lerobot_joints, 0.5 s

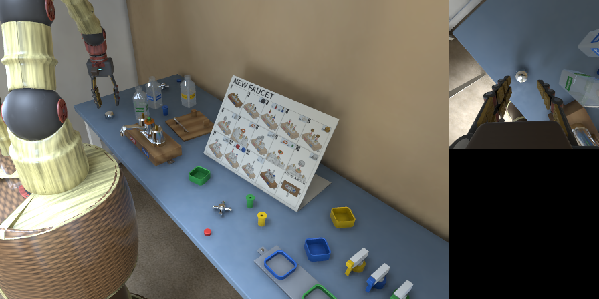R joints -55 30 33 76 0 41 0, 392 521 80, -1 -1 -100, 83 -56 0, 60. Torso joints 280. Base. Camera -101 -818 809, 52 62 -59, 77 -64 0
{"j1.pos": -55.2, "j2.pos": 29.9, "j3.pos": 33.5, "j4.pos": 76.1, "j5.pos": -0.2, "j6.pos": 40.9, "j7.pos": -0.3, "grip.pos": 45, "t1.pos": 280.3, "forward.pos": 0.0, "left.pos": 0.0, "turn_left.pos": 0.0}

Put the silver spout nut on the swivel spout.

{"j1.pos": -55.7, "j2.pos": 32.5, "j3.pos": 34.1, "j4.pos": 74.7, "j5.pos": -0.4, "j6.pos": 38.7, "j7.pos": -1.3, "grip.pos": 45, "t1.pos": 280.4, "forward.pos": 0.0, "left.pos": 0.0, "turn_left.pos": 0.0}
